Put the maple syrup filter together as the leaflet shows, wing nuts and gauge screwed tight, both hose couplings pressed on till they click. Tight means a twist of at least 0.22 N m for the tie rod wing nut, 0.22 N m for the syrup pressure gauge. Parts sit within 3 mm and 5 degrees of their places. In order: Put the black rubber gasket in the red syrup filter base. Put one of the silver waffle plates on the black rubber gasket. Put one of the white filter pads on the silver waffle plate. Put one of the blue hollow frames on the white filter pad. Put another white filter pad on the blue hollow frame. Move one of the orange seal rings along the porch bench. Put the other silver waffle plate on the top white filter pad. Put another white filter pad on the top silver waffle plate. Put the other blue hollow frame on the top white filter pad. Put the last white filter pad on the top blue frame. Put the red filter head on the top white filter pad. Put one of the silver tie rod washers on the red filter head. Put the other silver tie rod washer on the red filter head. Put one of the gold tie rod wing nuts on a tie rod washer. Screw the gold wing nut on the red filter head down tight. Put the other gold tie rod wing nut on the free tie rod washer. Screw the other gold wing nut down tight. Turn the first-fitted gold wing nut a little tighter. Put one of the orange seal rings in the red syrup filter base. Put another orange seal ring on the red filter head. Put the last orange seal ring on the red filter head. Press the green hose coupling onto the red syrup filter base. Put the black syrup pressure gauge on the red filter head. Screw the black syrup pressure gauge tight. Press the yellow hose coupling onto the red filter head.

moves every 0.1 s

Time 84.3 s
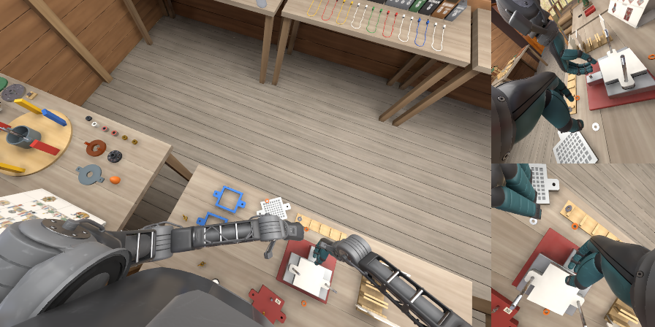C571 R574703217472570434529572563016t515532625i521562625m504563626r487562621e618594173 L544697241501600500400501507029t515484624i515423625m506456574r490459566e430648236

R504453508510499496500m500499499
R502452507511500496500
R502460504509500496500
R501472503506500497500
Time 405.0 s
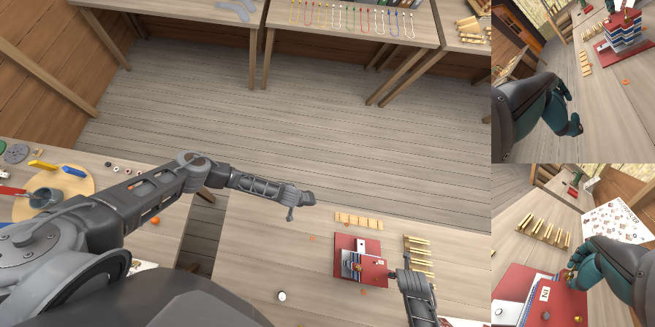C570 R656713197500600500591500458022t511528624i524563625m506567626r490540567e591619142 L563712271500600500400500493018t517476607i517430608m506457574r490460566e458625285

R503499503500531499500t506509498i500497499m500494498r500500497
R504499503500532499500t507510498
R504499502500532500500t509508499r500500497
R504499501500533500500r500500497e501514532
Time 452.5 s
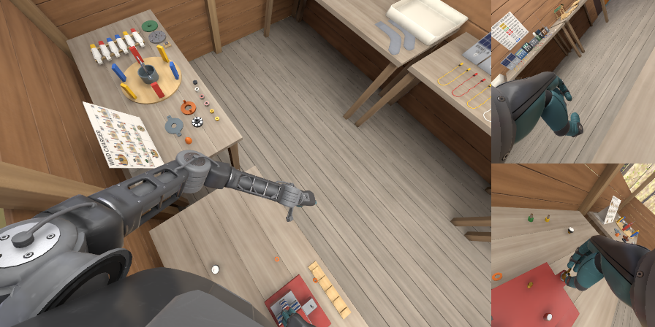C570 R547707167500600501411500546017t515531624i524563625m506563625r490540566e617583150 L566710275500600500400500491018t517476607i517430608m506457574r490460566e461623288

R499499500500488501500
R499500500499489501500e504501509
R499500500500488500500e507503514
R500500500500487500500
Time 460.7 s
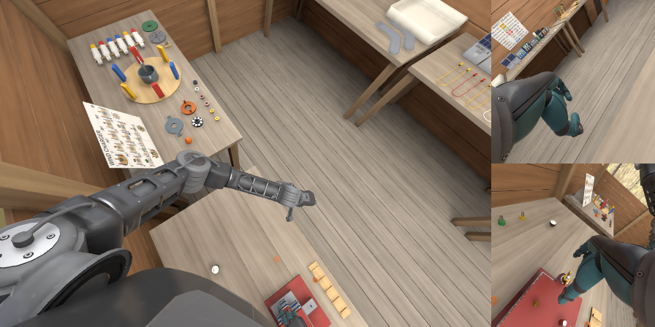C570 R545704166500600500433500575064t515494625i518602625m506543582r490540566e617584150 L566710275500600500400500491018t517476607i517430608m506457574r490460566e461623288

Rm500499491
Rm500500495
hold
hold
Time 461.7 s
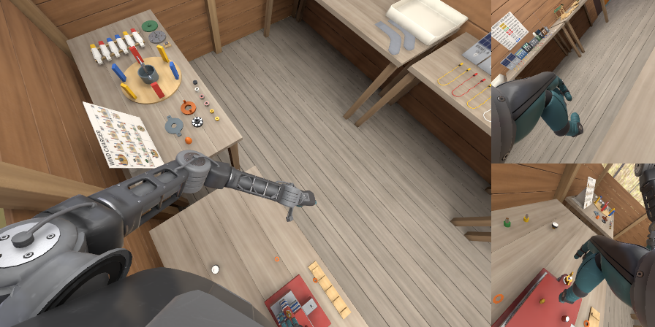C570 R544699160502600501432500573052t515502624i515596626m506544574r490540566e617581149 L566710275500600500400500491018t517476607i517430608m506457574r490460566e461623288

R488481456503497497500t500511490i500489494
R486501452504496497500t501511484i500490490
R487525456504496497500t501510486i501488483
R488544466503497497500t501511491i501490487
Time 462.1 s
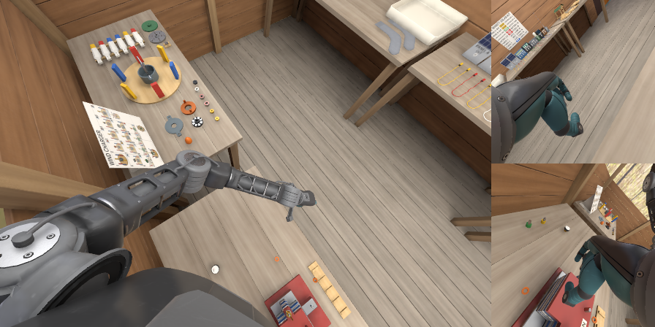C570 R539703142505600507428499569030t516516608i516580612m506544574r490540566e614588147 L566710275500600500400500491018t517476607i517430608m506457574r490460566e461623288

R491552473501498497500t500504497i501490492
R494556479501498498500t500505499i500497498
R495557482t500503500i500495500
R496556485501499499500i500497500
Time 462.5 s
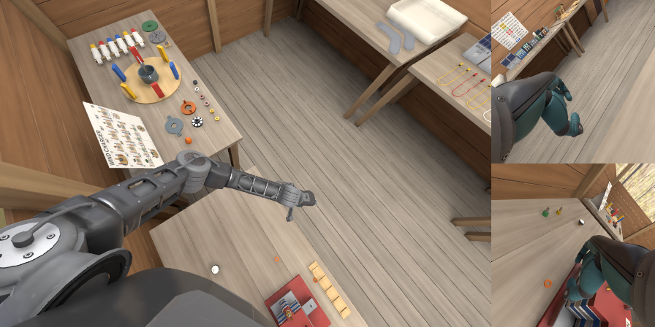C570 R537727133507599510426499568021t516522606i517573608m506544574r490540566e603610148 L566710275500600500400500491018t517476607i517430608m506457574r490460566e461623288

R496552488500499498500t500498500i500499500
R497540491t500501499i500497499m500500499r500500499
R498527494t500498500i500499500m500500499r500499500
R500514496500500499500t501503499i501495499m500500498r500500499
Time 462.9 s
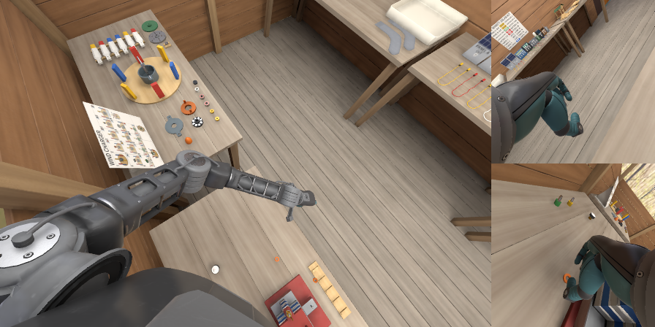C570 R535742130509599510426500567020t516522606i517570607m506544574r490540566e591623148 L566710275500600500400500491018t517476607i517430608m506457574r490460566e461623288

R501506498t501501500i500501500m500500501r500500501
Rt500501500m500500501
hold
R500500500
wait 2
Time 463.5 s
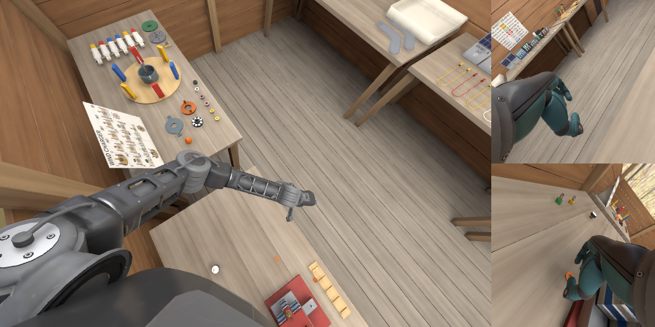C570 R536742129509599510426500567019t517523606i517571607m506544574r490540566e590624148 L566710275500600500400500491018t517476607i517430608m506457574r490460566e461623288

R501507503
R503513505
R503513505e493509507
R502510503
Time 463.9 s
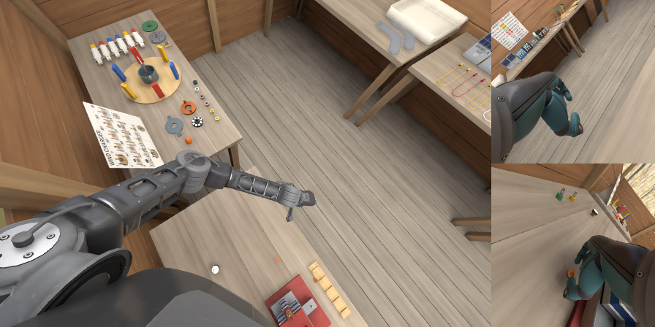C570 R537747131509599510426500567019t517523606i517571607m506544574r490540566e587626150 L566710275500600500400500491018t517476607i517430608m506457574r490460566e461623288

R501506501
R500503500
hold
hold
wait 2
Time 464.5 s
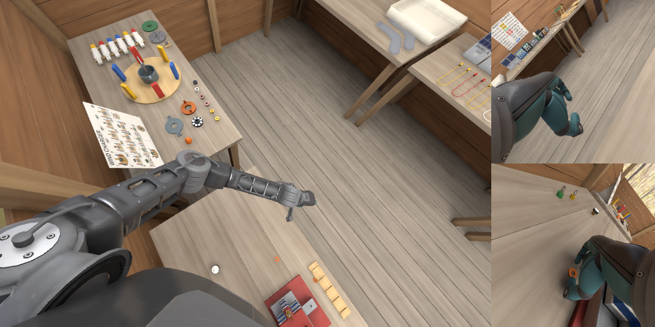C570 R537748131509599510426500567019t517523606i517571607m506544574r490540566e586627150 L566710275500600500400500491018t517476607i517430608m506457574r490460566e461623288

R500502500
R500504501
R500504501
R501504501
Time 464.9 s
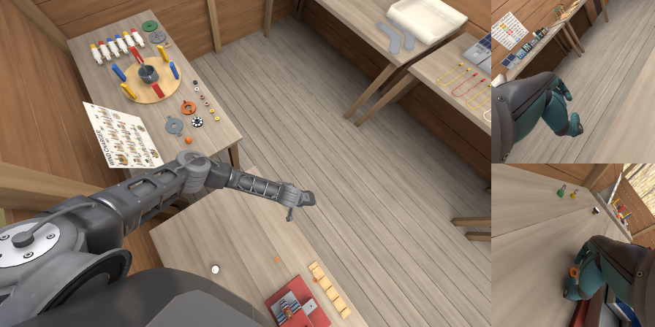C570 R537749131509599510426500567019t517523606i517571607m506544574r490540566e585628151 L566710275500600500400500491018t517476607i517430608m506457574r490460566e461623288

R500505500
R500500500i500500501
hold
hold
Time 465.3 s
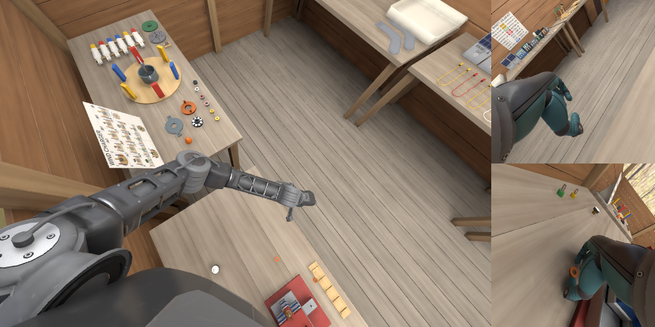C570 R537750131509599510426500567019t516523606i517571607m506544574r490540566e585628151 L566710275500600500400500491018t517476607i517430608m506457574r490460566e461623288

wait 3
Rt501503501i500497501
Rt501505500i500495500
hold
Ri500495500
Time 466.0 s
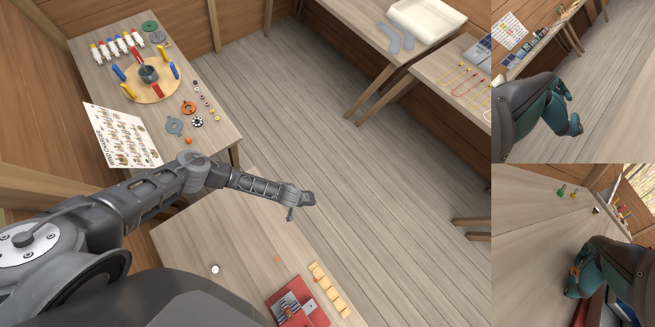C570 R537750131509599510426500567013t517527606i517567607m506543574r490540566e585628151 L566710275500600500400500491018t517476607i517430608m506457574r490460566e461623288

Rt500502500i500495500
hold
Rt500502500i500495500
Rt500503500i500496500
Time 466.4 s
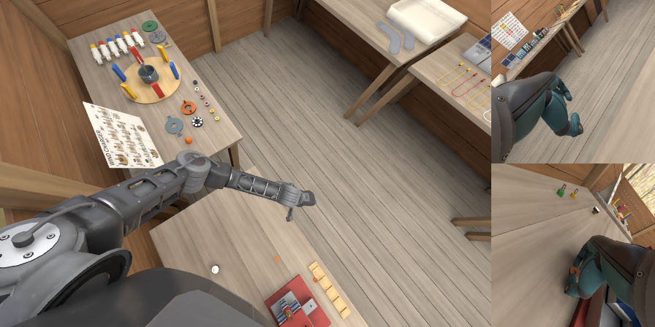C570 R537750131509599510426500567009t517529606i518562607m506543574r490540566e585628151 L566710275500600500400500491018t517476607i517430608m506457574r490460566e461623288

Rt500503500i500496500
Rt500500499i500499500
Rt501502498i501497498m500500498r500500498
Rm500500497r500500497
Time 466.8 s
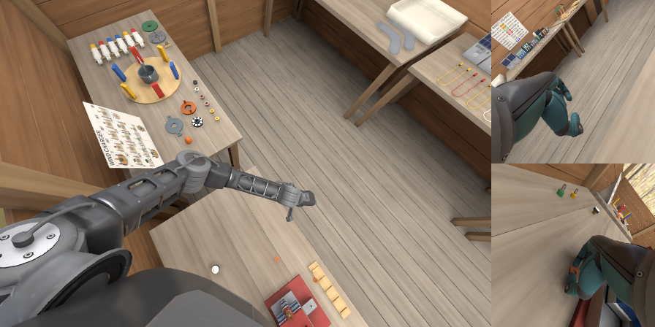C570 R537750131509599510426500567007t518530606i518561607m506543573r490540565e585628151 L566710275500600500400500491018t517476607i517430608m506457574r490460566e461623288

Rt501504499i501496498m500500497
Rt500503499m500500497r500500497
Rm500500497r500500497
Rt500502499m500500497
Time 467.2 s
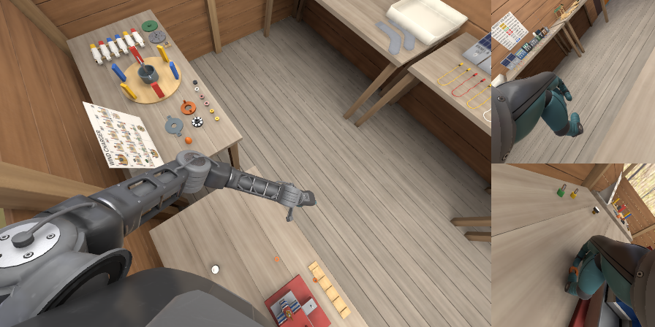C570 R537749131509599510426500567007t518531606i518562608m506544570r490540562e585628151 L566710275500600500400500491018t517476607i517430608m506457574r490460566e461623288

Rm500500497r500500497
hold
R499497500m500500497r500501498
R499492501
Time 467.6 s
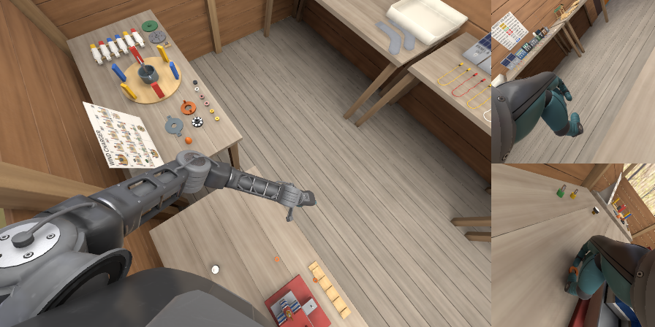C570 R537749131509599510426500567007t518531606i518562608m506544566r490541559e586628150 L566710275500600500400500491018t517476607i517430608m506457574r490460566e461623288

R500484500
R501476500m500501499r500501499
R501463499
R501453500
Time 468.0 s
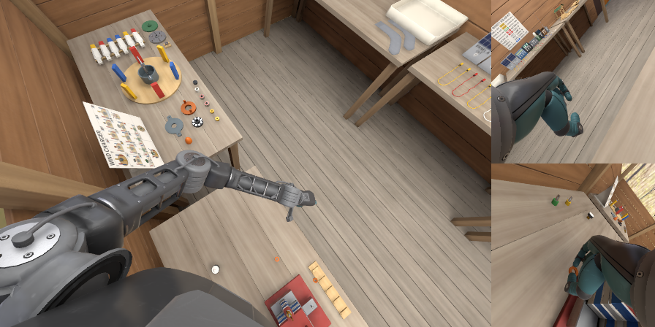C570 R537736131509599510426500567007t518531606i518562608m506544564r490542558e594621149 L566710275500600500400500491018t517476607i517430608m506457574r490460566e461623288

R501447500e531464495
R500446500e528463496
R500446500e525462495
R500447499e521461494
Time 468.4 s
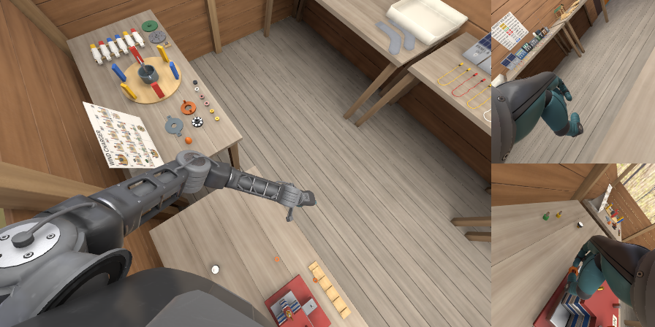C570 R537713131510599510426501567007t518531606i518562608m506545564r490542558e606605146 L566710275500600500400500491018t517476607i517430608m506457574r490460566e460623288

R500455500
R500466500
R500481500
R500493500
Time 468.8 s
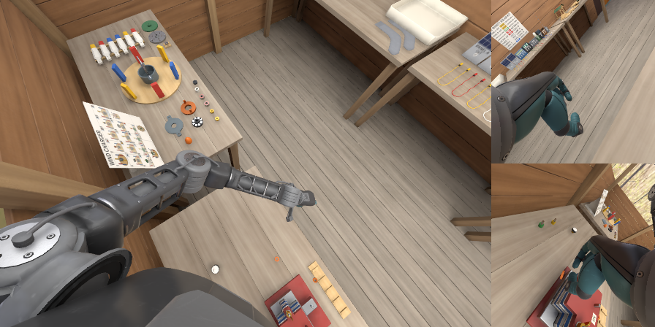C570 R537701131509599510426500567004t518532605i519558606m506545564r490542558e611594145 L566710275500600500400500491018t517476607i517430608m506457574r490460566e461623288

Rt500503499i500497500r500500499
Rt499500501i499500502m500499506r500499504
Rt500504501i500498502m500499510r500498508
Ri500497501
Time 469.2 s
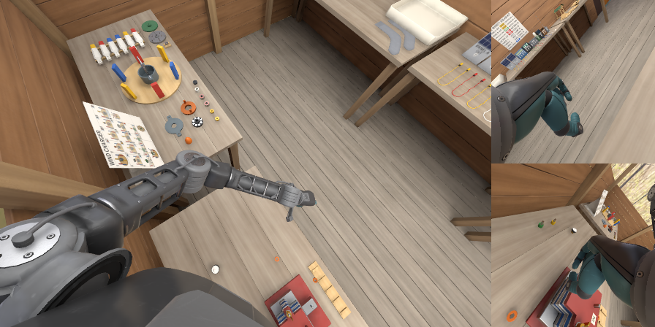C570 R537701132509599510426500567000t518535606i519557608m506543572r490540563e611594145 L566710275500600500400500491018t517476607i517430608m506457574r490460566e461623288

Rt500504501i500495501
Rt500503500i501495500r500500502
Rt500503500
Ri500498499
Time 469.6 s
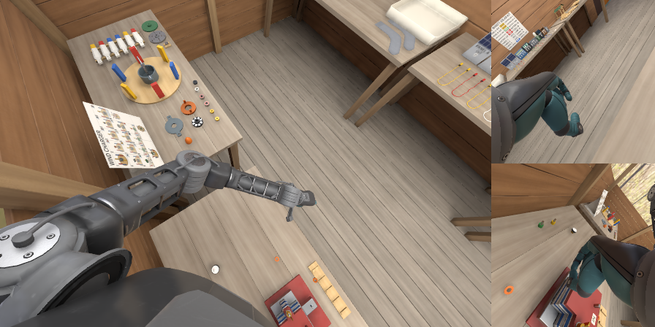C570 R537701132509599510426500567000t518538606i520552608m506543574r490540566e611594145 L566710275500600500400500491018t517476607i517430608m506457574r490460566e461623288

Rt500504500
Rt500504500
R499506497500499500500t500489500i499514500
R498516492499497501500t499485499i498518500
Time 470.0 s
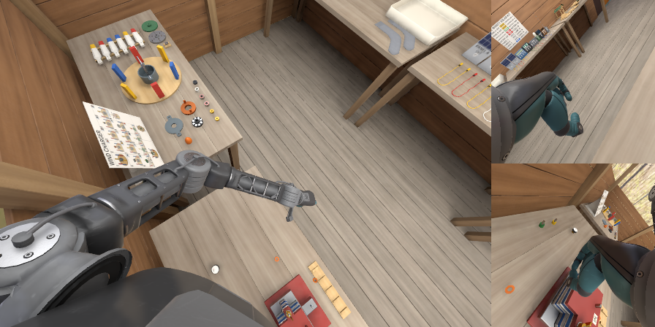C570 R537703131509599510425500566001t518535607i518558608m506544574r490540566e610594145 L566710275500600500400500491018t517476607i517430608m506457574r490460566e461623288

R496529486498495502500t499484500
R495540480496492502500i499508499
R493548476496491502500t500496500
R492551475496490503500i500501500
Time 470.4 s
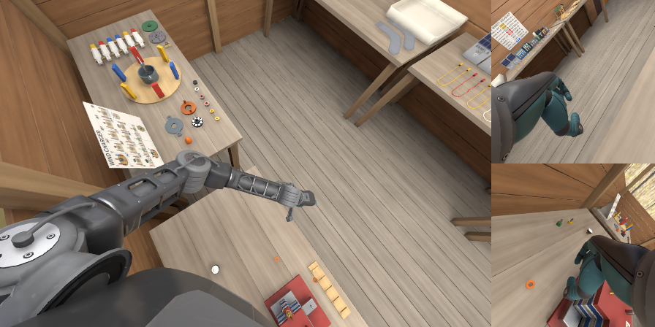C570 R535721122505600507418500558019t517523606i517570607m506544574r490540566e604606146 L566710275500600500400500491018t517476607i517430608m506457574r490460566e461623288

R492551475496490503500
R493549475495490502500
R494541478496492502500
R496529485497495501500
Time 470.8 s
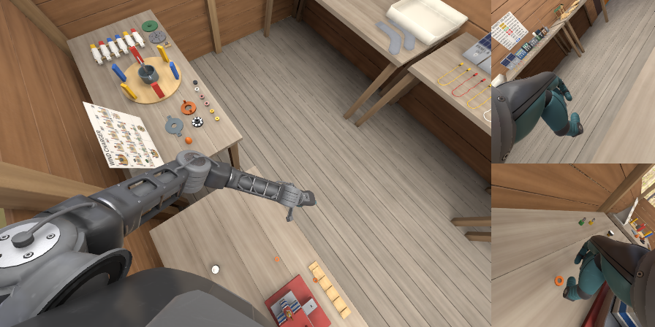C570 R532740112500600502412499547019t517523606i517571608m506544574r490540566e591622147 L566710275500600500400500491018t517476607i517430608m506457574r490460566e461623288

R499517491498497501500
R500508495498498500500
R500503499
hold
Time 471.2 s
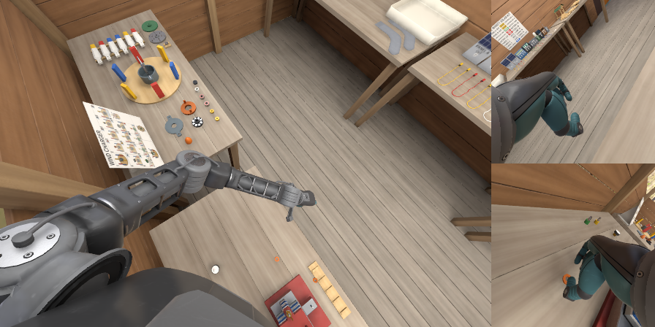C570 R531743110500600500411500545019t517523606i517571608m506544574r490540566e587625147 L566710275500600500400500491018t517476607i517430608m506457574r490460566e461623288

hold
hold
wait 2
R503507500
R506513501
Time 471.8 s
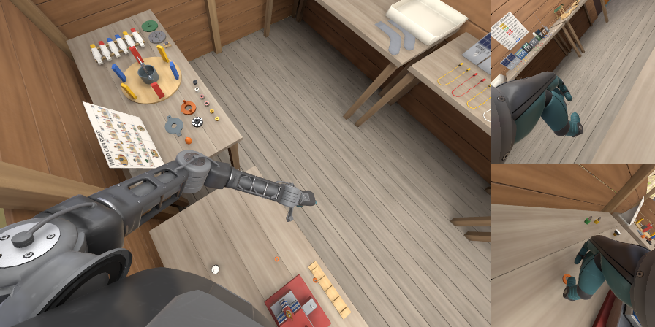C570 R532744110500600500410500545019t517523606i517571608m506544574r490540566e586626148 L566710275500600500400500491018t517476607i517430608m506457574r490460566e461623288

R504513501
R502510500
R500506500
R500503500
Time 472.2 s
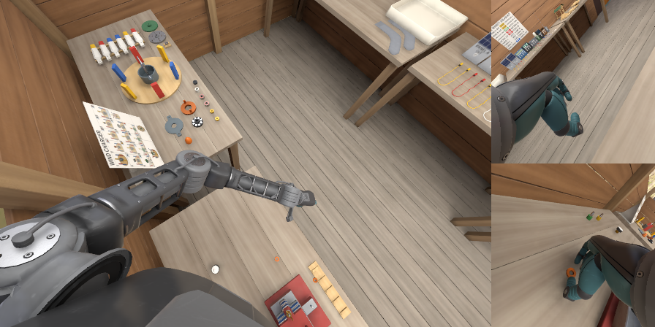C570 R533748110500600500411500545019t517523606i517571608m506544574r490540566e582629148 L566710275500600500400500491018t517476607i517430608m506457574r490460566e461623288

hold
hold
hold
R500501500
R501502499
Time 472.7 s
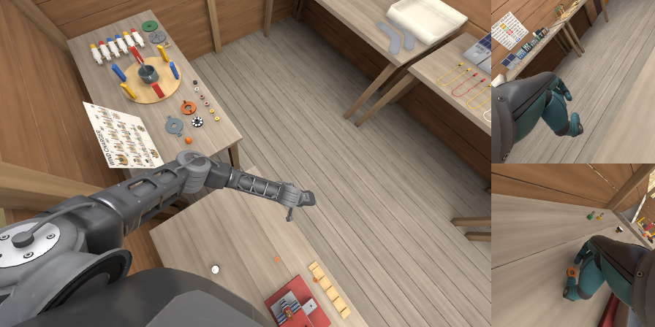C570 R533749110500600500411500545019t517523606i517571608m506544574r490540566e582629148 L566710275500600500400500491018t517476607i517430608m506457574r490460566e461623288

R500504499
R500505499
R500505500
R501499500
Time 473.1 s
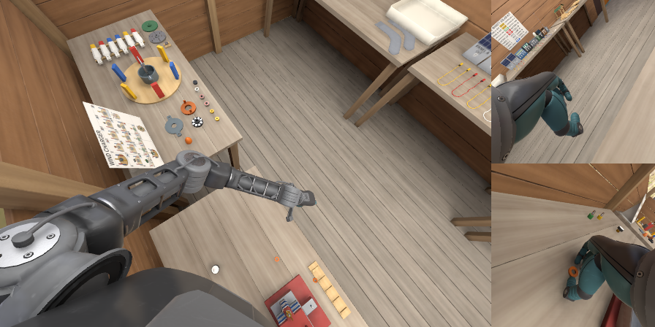C570 R533750110500600500411500545019t517523606i517570607m506544574r490540566e580630148 L566710275500600500400500491018t517476607i517430608m506457574r490460566e461623288

R501499500
hold
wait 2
Ri499501500
Rt500505500i500495500
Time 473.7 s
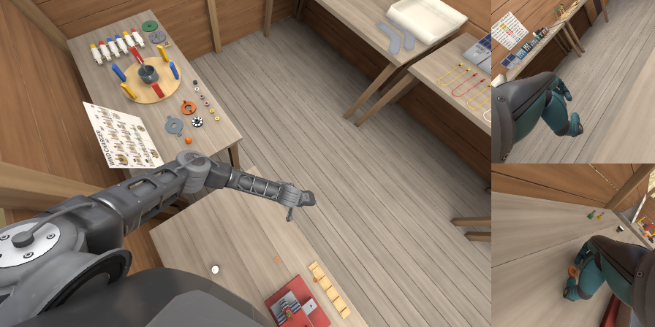C570 R534750110500600500411500545019t517523606i517570608m506544574r490540566e581629148 L566710275500600500400500491018t517476607i517430608m506457574r490460566e461623288

hold
hold
Rt501502500i501495500
Ri501495500
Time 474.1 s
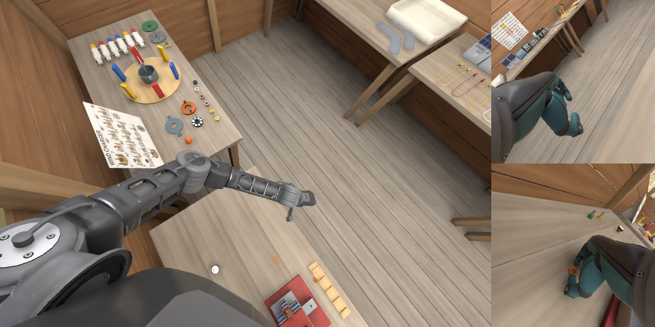C570 R534750110500600500411500545011t517528606i517565608m506543574r490540566e581629148 L566710275500600500400500491018t517476607i517430608m506457574r490460566e461623288

Rt501502500i501495500
Rt500503500i500495500
Rt500504500i500495500
Rt500500499i500499500
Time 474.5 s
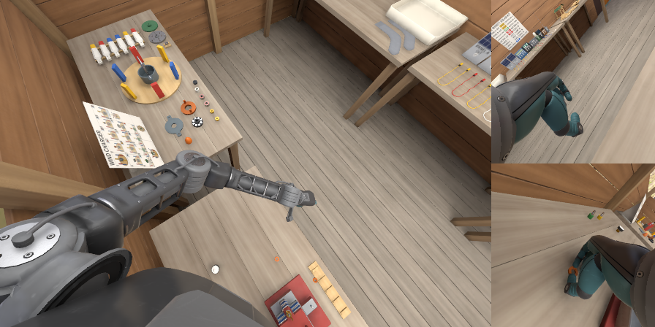C570 R533749110500600500411500545008t517529607i518561609m506543574r490540566e581629148 L566710275500600500400500491018t517476607i517430608m506457574r490460566e461623288

R500501500t500503498i500497498m500500498r500500498
Ri501497497m500500497r500500497
R500501500t500504499i501495498m500500497
Rm500500497r500500497
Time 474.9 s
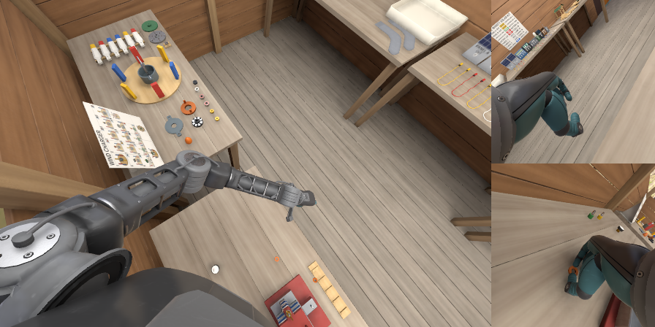C570 R534750110500600500411500545007t518530606i518562608m506544571r490540564e581629148 L566710275500600500400500491018t517476607i517430608m506457574r490460566e461623288

Rm500500497r500500497
Rm500500497
R499500501m500500497r500500497
R499496500
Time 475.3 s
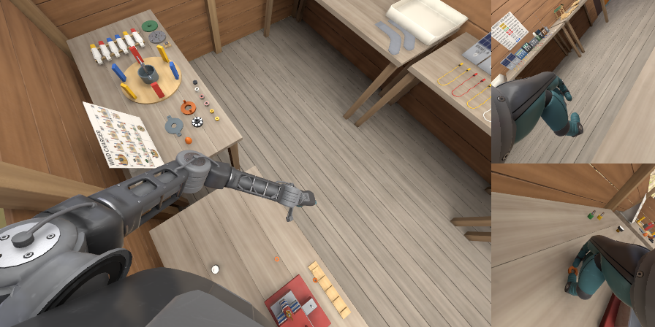C570 R534749110500600500410500545007t518530607i518561609m506544567r490540560e581629148 L566710275500600500400500491018t517476607i517430608m506457574r490460566e461623288

R500490500m500500497r500501498
R501483500
R502475502
R505464506501503501500m500501499r500501499
